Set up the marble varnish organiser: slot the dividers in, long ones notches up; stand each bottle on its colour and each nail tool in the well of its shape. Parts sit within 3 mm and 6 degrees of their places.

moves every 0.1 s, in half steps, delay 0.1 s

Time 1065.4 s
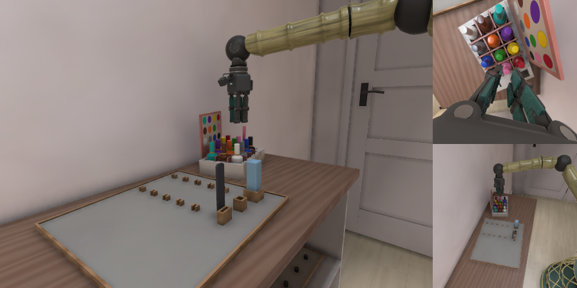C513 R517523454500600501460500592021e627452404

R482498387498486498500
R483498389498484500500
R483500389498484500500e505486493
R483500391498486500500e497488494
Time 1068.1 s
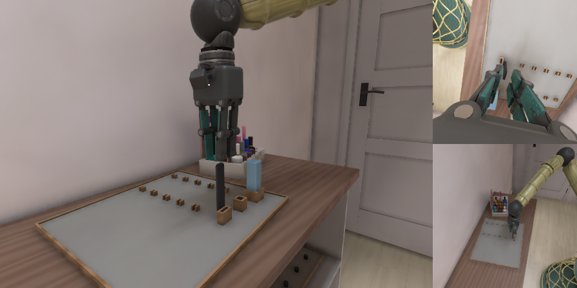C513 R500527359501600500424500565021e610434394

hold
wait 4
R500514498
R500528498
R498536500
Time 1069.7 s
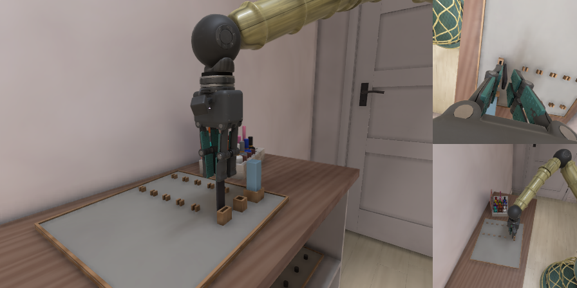C513 R500537359501600500424500565021e606436396

hold
hold
hold
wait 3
R500486500
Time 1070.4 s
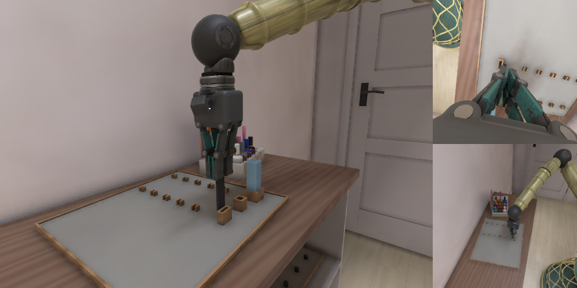C513 R500537359501600500424501565004e606436396

R500474500
R502458500
R503450506
R511454533500498500500e535504505
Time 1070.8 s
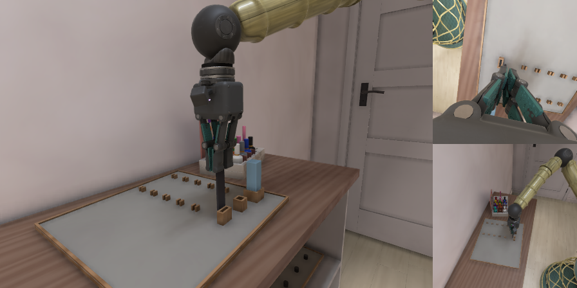C513 R500531360500600500424500565004e609434395

R521464562500496500500e549522515
R526472587500494500500e557532520
R529478595500494498500e557534520
R530480597502494498500e555536519
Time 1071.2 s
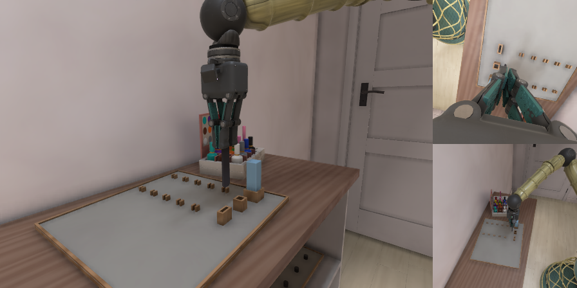C513 R505523374500600499422501563004e622440399

R530480597502494500500e551534515
R530482599502492500500e546532514
R530480601502492500500e542532512
R532482599502494498500e538530511
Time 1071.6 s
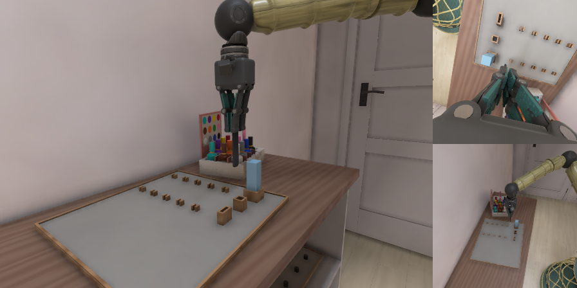C513 R512519395500600499419501558004e632448402

R532480599502494500500e534528509
R530480599502494500500e529522506
R530482599502494500500e521522505
R530482599502494498500e517522506
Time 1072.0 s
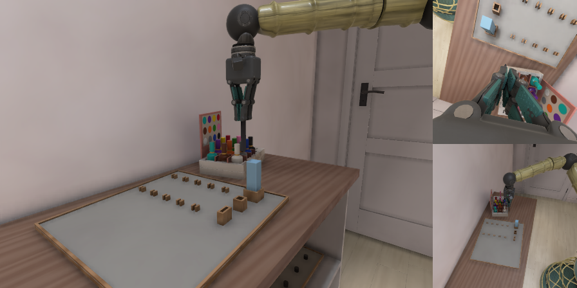C513 R519515417500600499416501555004e639454403

R530480599504494499500
R530480599504494499500
R530480599502492500500
R530478599502492500500e499508504
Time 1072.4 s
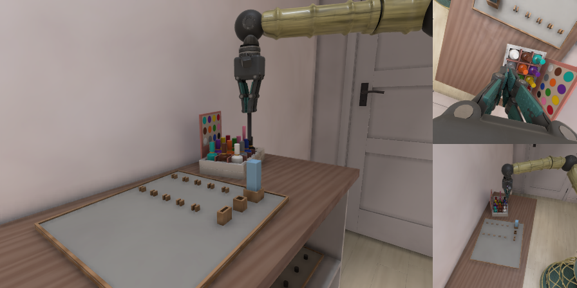C513 R526512438501600499414501551004e641457404

R530482599502494500500e495508505
R529494593502494500500e490504503
R524510584502494500500e489510506
R519534566504496499500
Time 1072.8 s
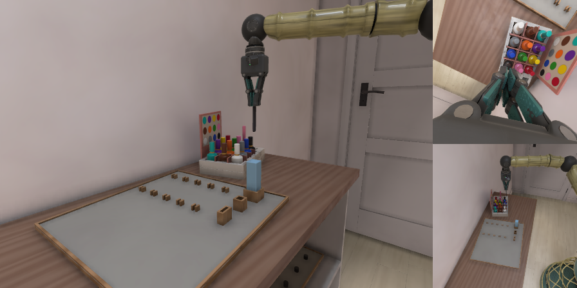C513 R533510459500600499411501546004e640459405

R513552547
R508560527502498500500
R504558512
R500544500
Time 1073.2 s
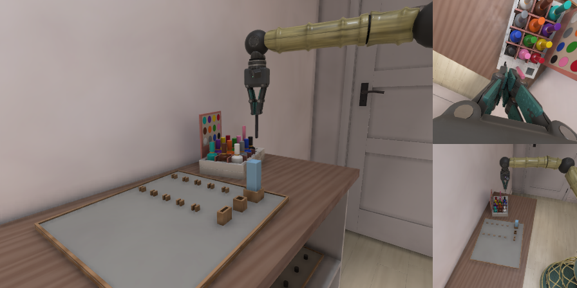C513 R536521468501600499410501545004e639463407

R497522496
R497506494
hold
hold
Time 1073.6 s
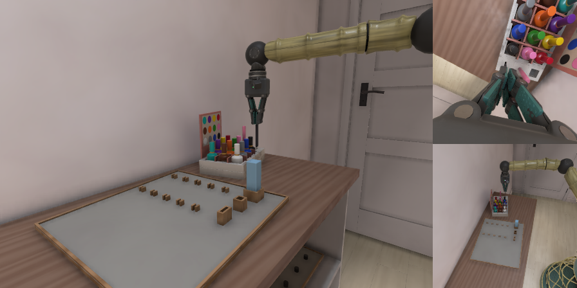C513 R536527469501600499410501544004e640464407

hold
hold
hold
R499500494
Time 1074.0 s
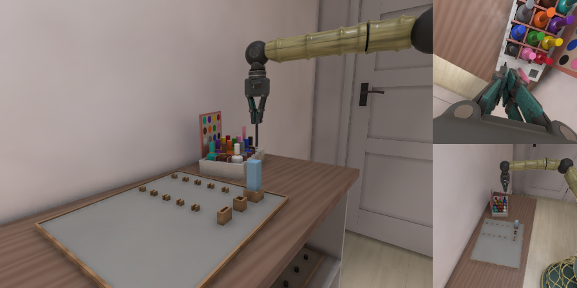C513 R536526468501600500410501544004e640463407

R499500494
hold
hold
hold
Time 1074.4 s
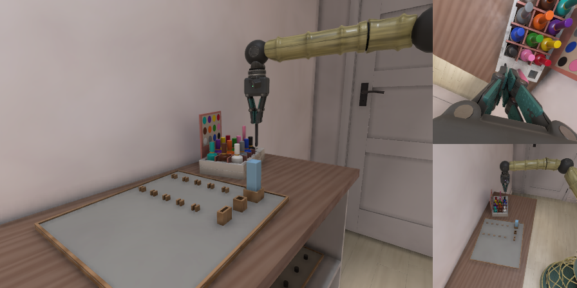C513 R536526467501600500410501544004e640463407

hold
hold
hold
hold
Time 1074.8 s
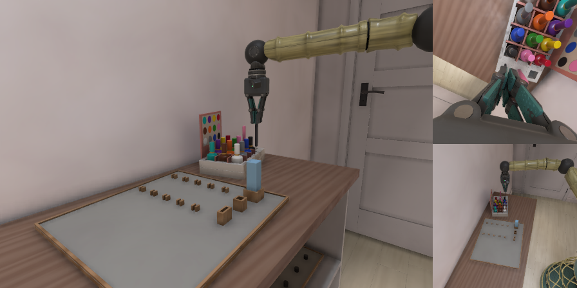C513 R536526467501600500410501544004e640464407

hold
hold
R502500502
R502500502
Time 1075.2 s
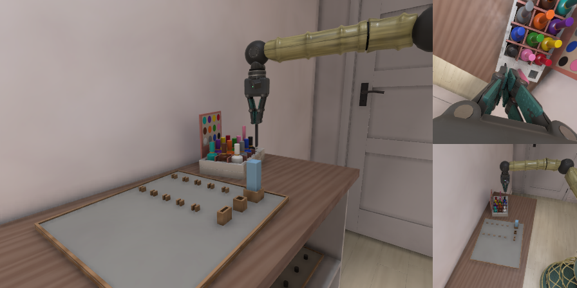C513 R536526468501600500410501545004e640464407

hold
hold
hold
hold
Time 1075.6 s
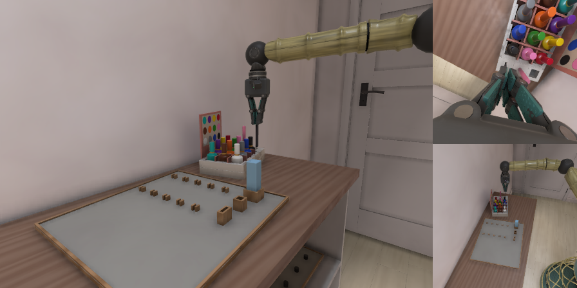C513 R536527469501600500410501545004e640464407

hold
hold
hold
hold
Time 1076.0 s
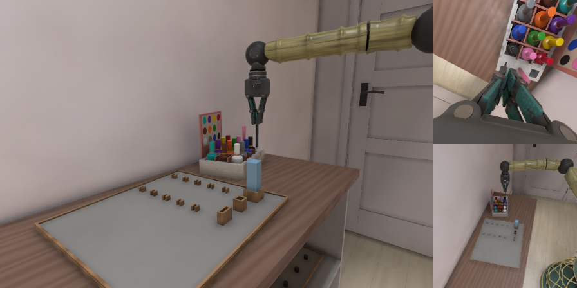C513 R536526468501600500410501544004e640464407

hold
R497498494
R497496494
hold
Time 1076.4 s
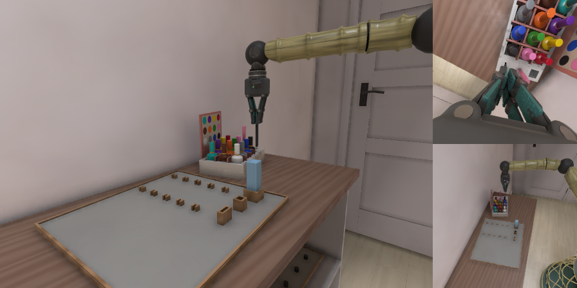C513 R536526468501600500410501544004e640463407

R499500496
hold
hold
hold
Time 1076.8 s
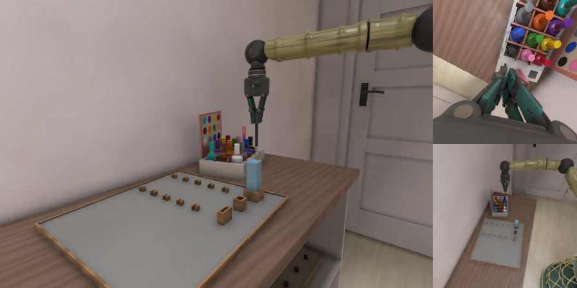C513 R536526467501600500410501544004e640464407

hold
hold
hold
hold
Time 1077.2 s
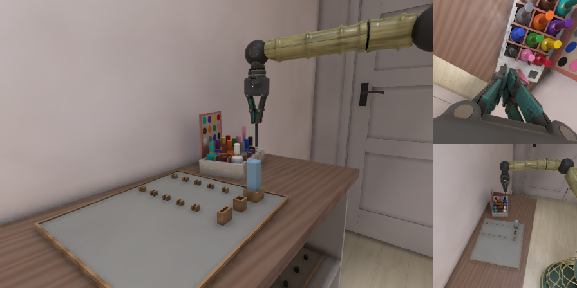C513 R536526467501600500410501544004e640464407

R503502504
hold
hold
hold
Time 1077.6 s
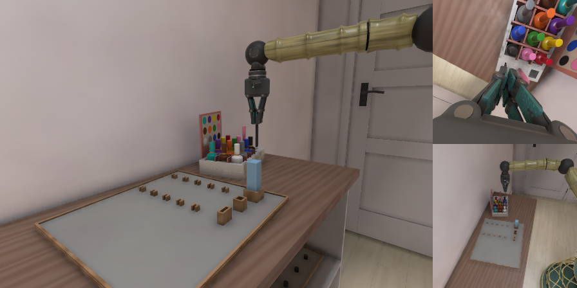C513 R536526468501600500410501545004e640464407

hold
hold
R497502496
R497506496
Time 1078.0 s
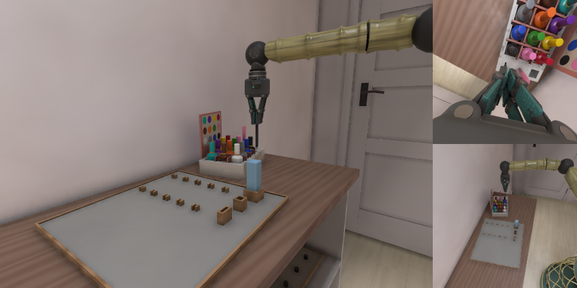C513 R536526468501600500410501544004e640464407

R497508496
R499508496
R499508496
R499508496e501514504
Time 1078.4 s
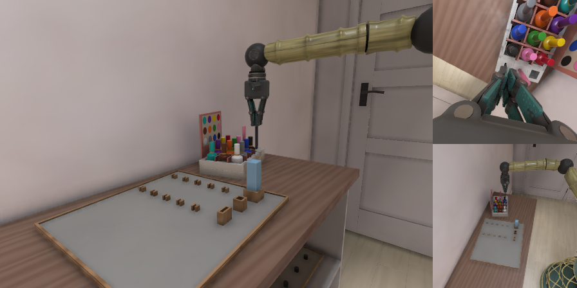C513 R536528468501600500410501544004e640464407

hold
hold
R500498498
hold
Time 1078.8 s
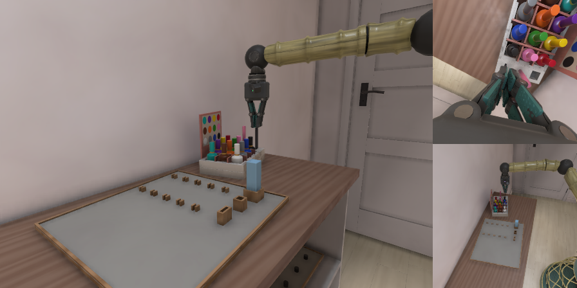C513 R536529468501600500410501544004e640465407

hold
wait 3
R500500498
hold
hold
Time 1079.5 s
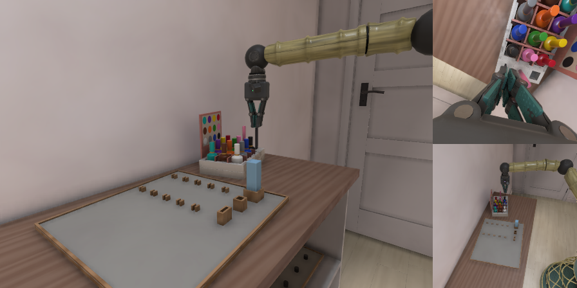C513 R536529468501600500410501544004e640465407

R500508498
R500516498
R500518498
R500516498
R500512498
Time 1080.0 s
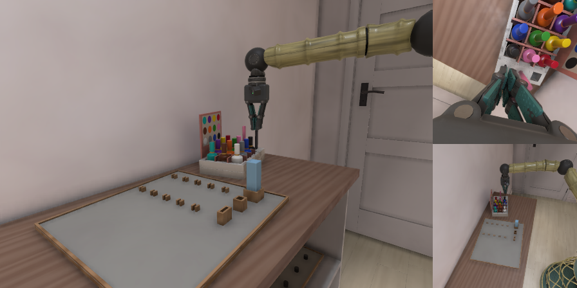C513 R536532468501600500410501544004e640466408

R500508498
hold
hold
R500500498500500500513
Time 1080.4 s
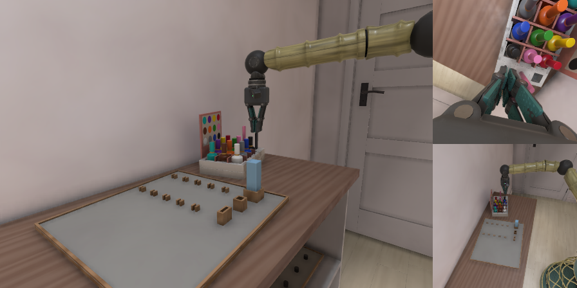C513 R536534468501600500410501544004e640467408

hold
hold
hold
hold
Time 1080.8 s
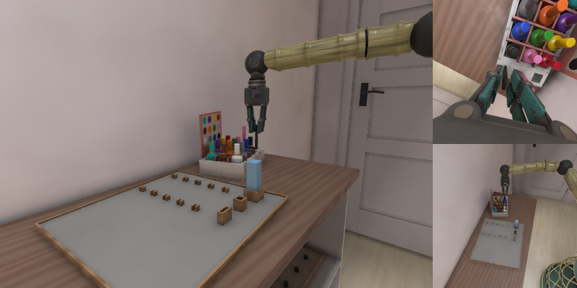C513 R536534468501600500410501544019e640467408

hold
hold
hold
R499486496
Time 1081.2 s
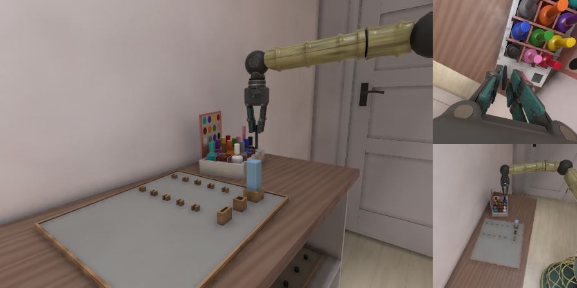C513 R536534468501600500410501544019e640467408

R499470496
R499450494
R498442484502500500522
R491452451502502500500e516494496
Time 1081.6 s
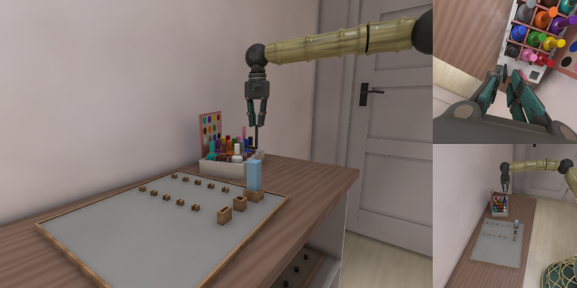C513 R536525467500600500410500545019e640463407

R486470417500506498500e522502497
R482488398500506498500e522510499
R478500388500506500500
R480508386498508500500
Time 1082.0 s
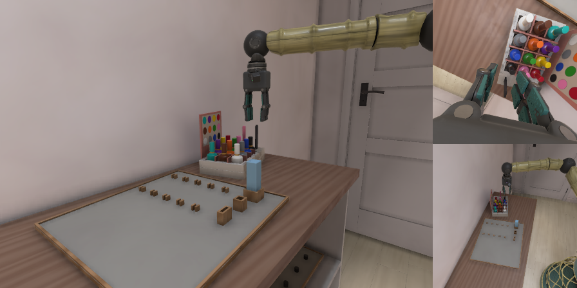C513 R532521447501600501412500548041e645463406

R482510387498508500500
R483510389498508500500e508506501
R483512391498506500500e502506502
R483514393498506500500
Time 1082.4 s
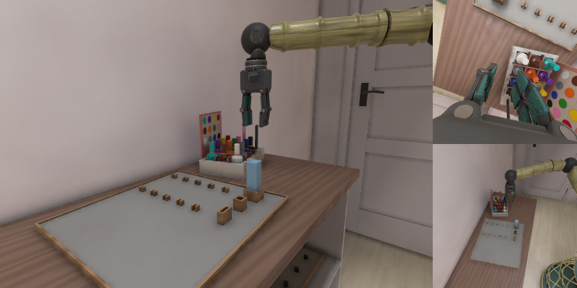C513 R527523423501600501415500553041e646463405

R485514395496508501500
R485512393496508501500
R481508390498508500500e477474495
R480508388498506500500e471472494
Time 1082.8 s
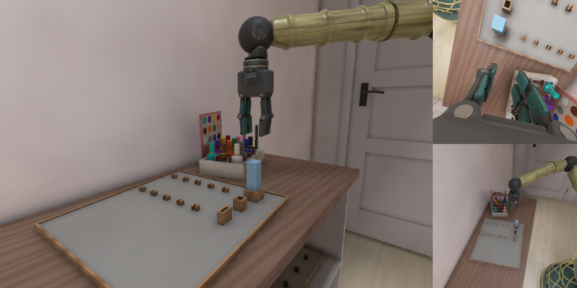C513 R524525400501600501418500558041e643457404

R481514392498506500500e469470492
R486520411498506500500e469474494
R489526435498504500500e473484498
R493528465
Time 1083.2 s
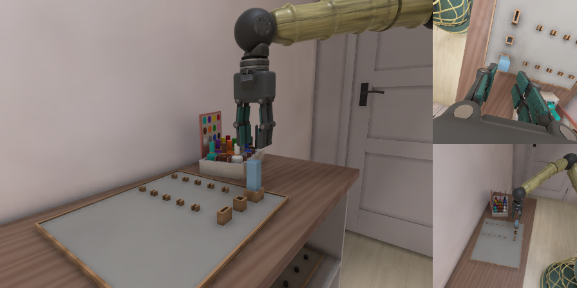C513 R520529381501600501421500561041e636451403

R498524488
R500514498
hold
hold
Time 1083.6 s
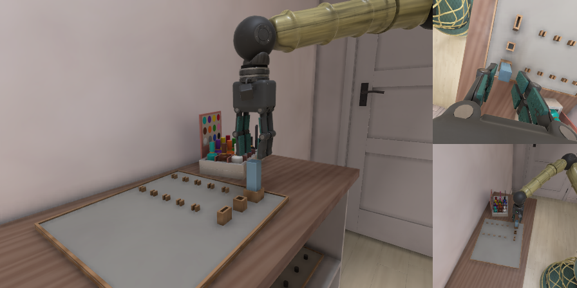C513 R520533380501600500421501561041e635452403

hold
hold
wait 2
R500510500
R502524500500498500500
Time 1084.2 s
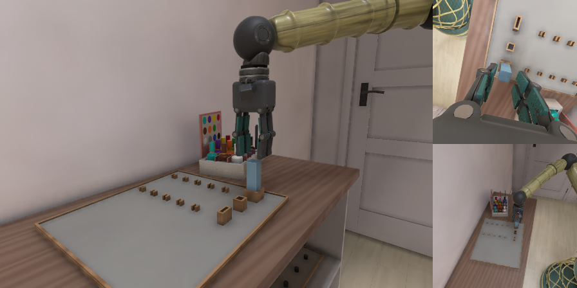C513 R520533380501600500421500561041e635452403

R502532500
R500532500
R500526500
R500518498
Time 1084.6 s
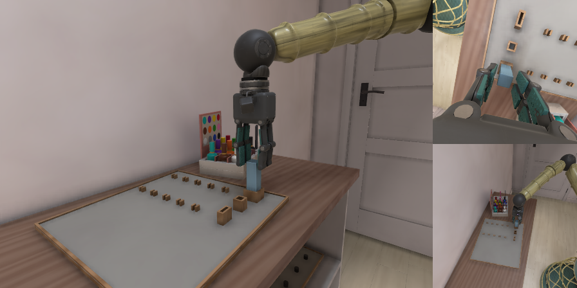C513 R520540380501600500420501560041e634454404

R500508498
hold
hold
R500498500500500500480
hold
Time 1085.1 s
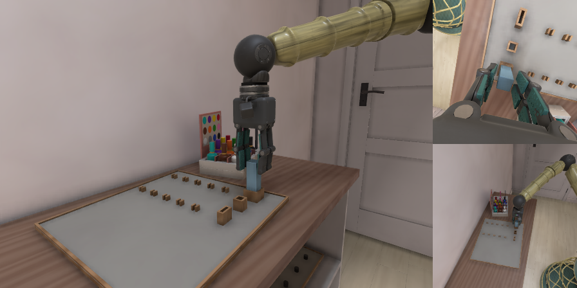C513 R520541380501600500420501560041e634454404

hold
R500500498
hold
R500500498500500500494
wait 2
R500486498
